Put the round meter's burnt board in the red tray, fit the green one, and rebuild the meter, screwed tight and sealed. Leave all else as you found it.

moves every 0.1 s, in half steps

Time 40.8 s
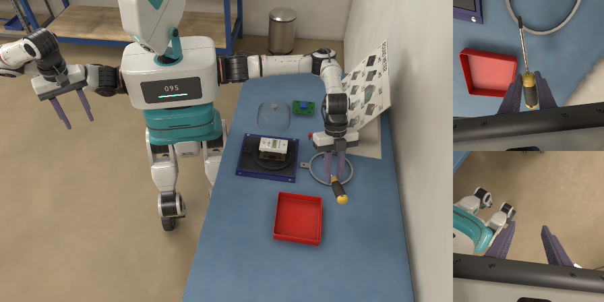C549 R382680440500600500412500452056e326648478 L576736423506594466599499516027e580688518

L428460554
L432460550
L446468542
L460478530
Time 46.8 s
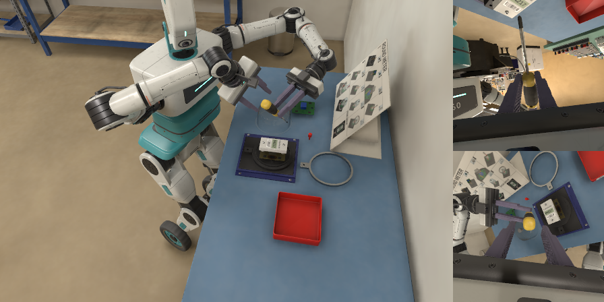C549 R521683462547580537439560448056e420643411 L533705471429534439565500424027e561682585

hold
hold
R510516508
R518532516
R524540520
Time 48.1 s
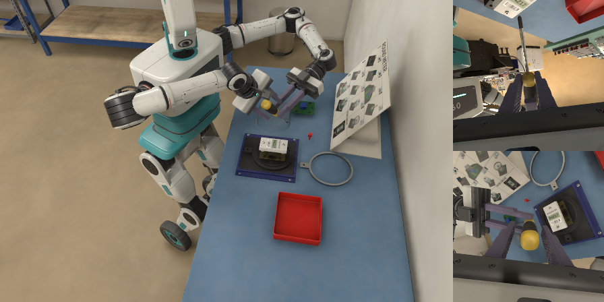C549 R531700470547580537439560448056e431644412 L533705471429535439565500424027e561682585

R498498500500500500460
R498500500500500500460
R500500500500500500460
R500500500500500500460
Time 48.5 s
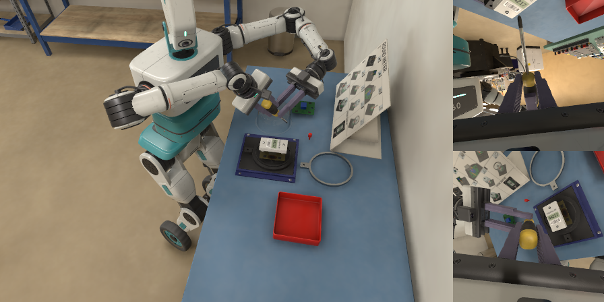C549 R530700470547580537439560448029e431644412 L533705471429535439565500424027e561682585

R500498500500500500470
hold
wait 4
L500500500500500500524
hold
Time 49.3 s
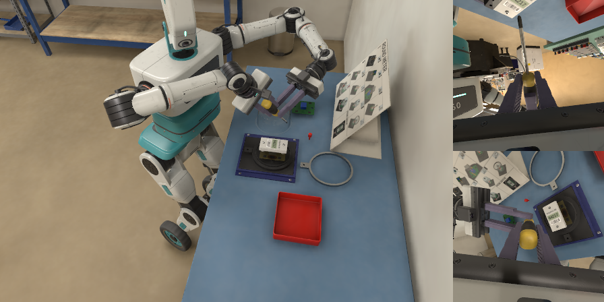C549 R530699470547580537439560448029e431644412 L533705471429534439565500424027e561682585

hold
hold
R500500500
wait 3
R500500500 L506498506
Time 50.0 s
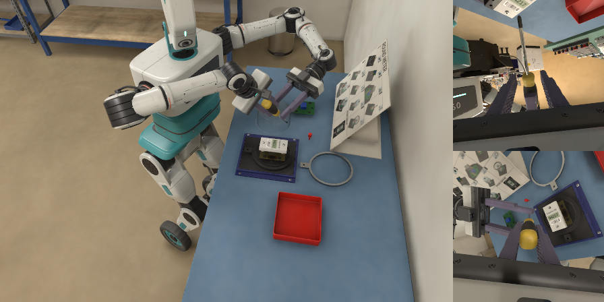C549 R530699470547580537439560448029e431644412 L533705471429534439565500424051e561682585

L516494514
L528486524
L536480532
L542478538
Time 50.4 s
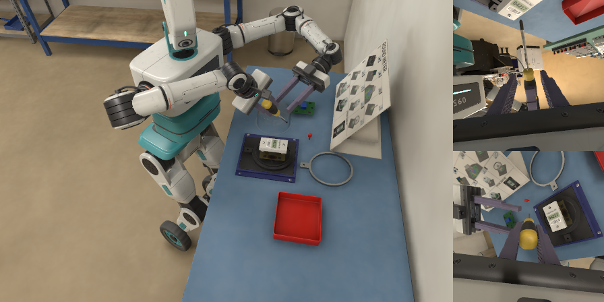C549 R530700470547580537439560448029e431644412 L540702477429534439566500424051e561682588

R500500500502502502500 L542480540
R500500500508518512500 L524482538502504496500e494488514
R498500502516534522500 L506490538504510486500e492480514
R496500504524548532500 L494512556510522464500e494472504
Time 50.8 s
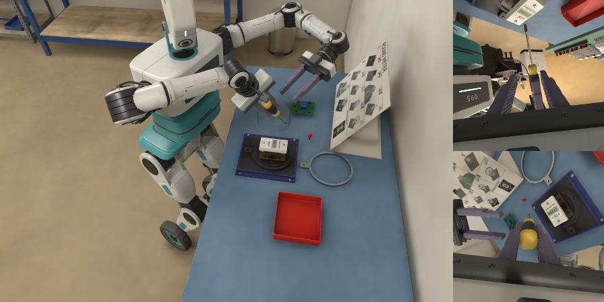C549 R530700470543582536424555465029e432642414 L544699486429542443561496421051e559680592

R494502504528560540500 L492536576516536444500e492464502
R494502506530564542500 L496550592518544436500e488464510
R496500506530564542500 L500554602518546432500
R496500506530564542500 L502554606520546430500
